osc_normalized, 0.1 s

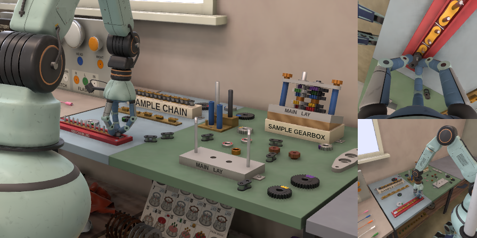R 356 159 32, -12 3 -99, 99 5 -12, 10, tips 0 -19 146, 5 8 142, -8 8 143. Base. Camera -628 -909 480, 73 62 -28, 64 -77 -1

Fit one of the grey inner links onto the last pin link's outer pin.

[0.000, 0.000, 0.000, 0.000, 0.000, 0.000, 1.00, 0.000, -0.019, 0.007, 0.010, 0.013, 0.006, -0.013, 0.015, 0.009, 0.000, 0.000, 0.000]
